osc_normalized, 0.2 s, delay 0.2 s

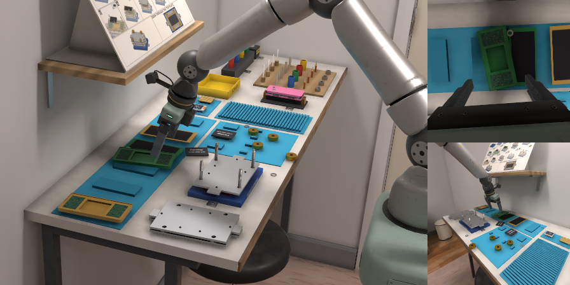R 675 -100 67, 32 -1 -95, 4 -100 2, 102. Camera 67 1387 839, 28 -86 -43, -94 -33 5

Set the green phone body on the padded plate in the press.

[0.047, -0.002, -0.021, 0.003, -0.017, 0.059, -0.85]
